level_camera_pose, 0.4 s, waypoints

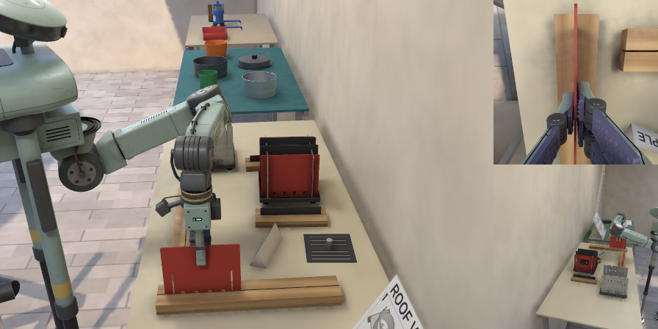R -111 679 924, 0 100 -1, -6 1 100, 2. Base. Camera 805, -1 45 90, 100 2 0
R472670481500600499494501600002 B500500500

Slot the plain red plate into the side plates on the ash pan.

R473652486500600500499500600000
